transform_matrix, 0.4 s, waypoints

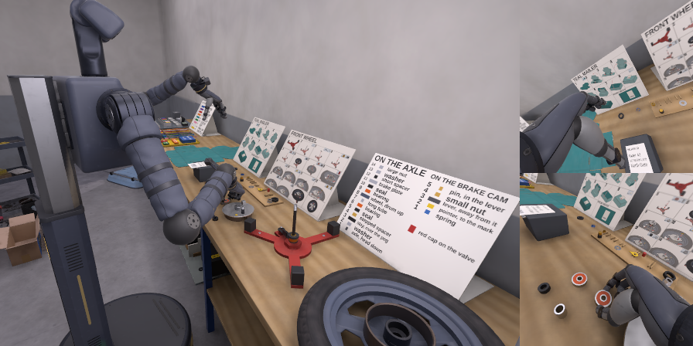R 439 -127 15, -10 41 -91, 97 23 -1, 16, tips 15 26 124, 16 70 125, 6 44 66, -10 40 58, -21 40 53. L 573 148 319, 0 0 -100, -100 0 0, 96, tips 15 12 123, 21 -106 124, 4 -106 125, -13 -107 122, -28 -104 102. Base. Camera -177 -1019 523, 63 70 -34, 75 -66 2
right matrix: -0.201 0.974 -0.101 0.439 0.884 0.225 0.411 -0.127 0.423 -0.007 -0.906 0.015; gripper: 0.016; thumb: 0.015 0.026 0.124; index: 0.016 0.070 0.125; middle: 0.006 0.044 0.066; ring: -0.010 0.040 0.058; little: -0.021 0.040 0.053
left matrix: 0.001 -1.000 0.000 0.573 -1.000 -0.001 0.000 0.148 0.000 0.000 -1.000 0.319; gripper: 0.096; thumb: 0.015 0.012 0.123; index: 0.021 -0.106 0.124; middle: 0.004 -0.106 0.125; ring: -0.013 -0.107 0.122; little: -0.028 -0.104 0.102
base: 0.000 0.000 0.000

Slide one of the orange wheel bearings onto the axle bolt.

right matrix: -0.193 0.976 -0.096 0.437 0.885 0.216 0.412 -0.148 0.423 -0.005 -0.906 0.048; gripper: 0.001; thumb: 0.016 0.040 0.121; index: 0.017 0.056 0.122; middle: 0.006 0.045 0.063; ring: -0.011 0.042 0.056; little: -0.021 0.041 0.051
left matrix: 0.001 -1.000 0.000 0.573 -1.000 -0.001 0.001 0.148 -0.001 0.000 -1.000 0.319
